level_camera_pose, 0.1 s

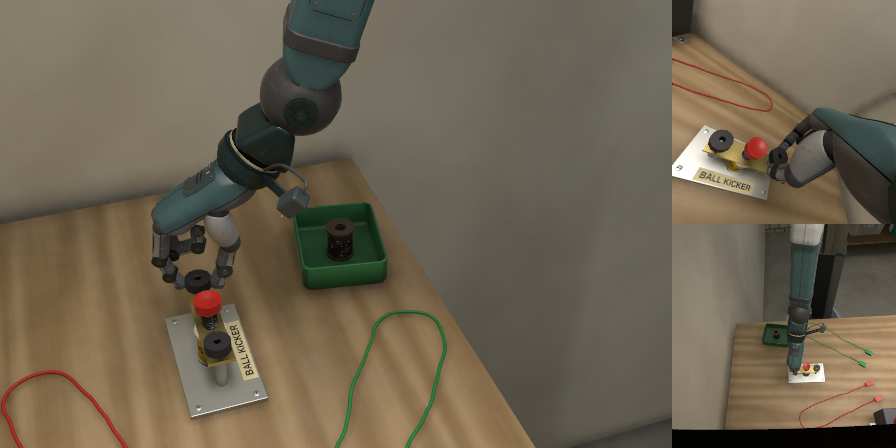R -147 623 721, 0 100 0, -100 0 -3, 12, tips 15 29 124, 16 67 125, 7 44 64. Base. Camera 1567, 0 61 79, 100 1 0
R463656430500600500400500497012t500500500i500500500m500500500 B500500500

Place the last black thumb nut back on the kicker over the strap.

R464657430500600500400500497000t501505499i501495499
